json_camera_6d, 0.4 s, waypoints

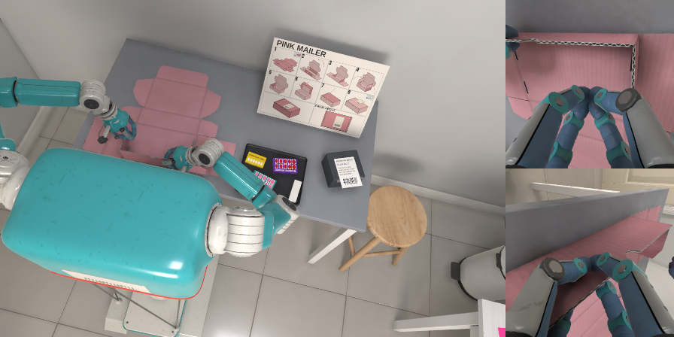R -296 -25 1304, -77 12 63, -28 -94 -17, 0, tips 0 -6 123, 7 0 124, 0 7 123, -8 0 123. L -417 -112 1275, 24 48 84, -82 57 -9, 2, tips 0 8 123, 6 0 124, 0 -8 125, -6 0 124. Base. Camera 1256, 10 -42 -90
{"right": {"position": [-0.296, -0.025, 1.304], "rotation": [-0.578, 0.307, -0.756, -0.283, -0.944, -0.168], "gripper": 0.000, "thumb": [0.000, -0.006, 0.123], "index": [0.007, 0.000, 0.124], "middle": [0.000, 0.007, 0.123], "ring": [-0.008, 0.000, 0.123]}, "left": {"position": [-0.417, -0.112, 1.275], "rotation": [0.523, 0.668, -0.529, -0.818, 0.569, -0.091], "gripper": 0.002, "thumb": [0.000, 0.008, 0.123], "index": [0.006, 0.000, 0.124], "middle": [0.000, -0.008, 0.125], "ring": [-0.006, 0.000, 0.124]}, "base": [0.000, 0.000, 0.000]}

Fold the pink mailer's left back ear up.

{"right": {"position": [-0.296, -0.021, 1.313], "rotation": [-0.587, 0.304, -0.750, -0.290, -0.944, -0.156], "gripper": 0.000, "thumb": [0.001, 0.016, 0.107], "index": [-0.025, 0.000, 0.097], "middle": [0.002, -0.024, 0.098], "ring": [0.021, 0.000, 0.099]}, "left": {"position": [-0.450, -0.168, 1.299], "rotation": [0.504, 0.597, -0.624, -0.768, 0.641, -0.007], "gripper": 0.022, "thumb": [0.000, 0.023, 0.123], "index": [0.022, 0.000, 0.124], "middle": [0.000, -0.022, 0.124], "ring": [-0.022, 0.000, 0.124]}, "base": [0.000, 0.000, 0.000]}
